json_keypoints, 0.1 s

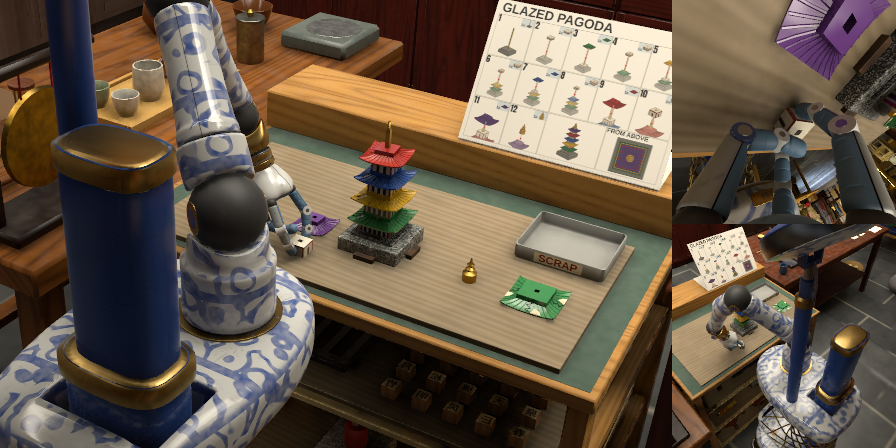R 399 101 830, 1 -46 -89, 3 -89 46, 27, tips 0 16 116, 23 10 150, -23 10 150. Base. Camera -944 -722 1777, 76 42 -50, 50 -87 4
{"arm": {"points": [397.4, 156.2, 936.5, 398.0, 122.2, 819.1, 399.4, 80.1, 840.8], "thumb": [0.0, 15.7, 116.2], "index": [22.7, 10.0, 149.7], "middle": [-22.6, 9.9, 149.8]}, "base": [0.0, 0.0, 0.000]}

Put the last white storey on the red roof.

{"arm": {"points": [397.3, 155.4, 968.3, 397.9, 114.8, 854.3, 398.9, 85.9, 869.2], "thumb": [0.0, 15.4, 116.9], "index": [11.4, 7.3, 145.9], "middle": [-10.6, 7.2, 145.9]}}
